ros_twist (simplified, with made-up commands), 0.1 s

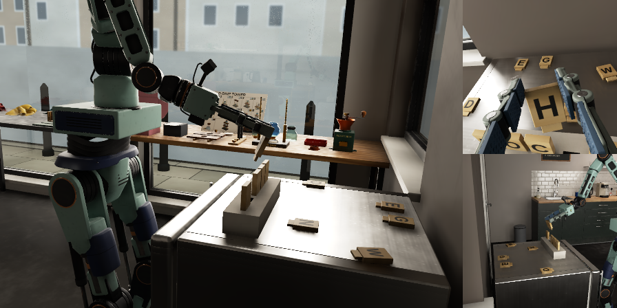R 522 -174 1068, 90 27 -36, 29 -96 3, 44. Base. Camera 700 -1046 1205, -27 94 -22, 96 28 4

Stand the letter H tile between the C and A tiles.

twist: {linear: {x: -0.073, y: -0.054, z: -0.027}, angular: {x: 0.16, y: -0.84, z: -0.60}}
gripper: {position: 0.035}
cmd_vel: {linear: {x: 0.000, y: 0.000}, angular: {z: 0.00}}
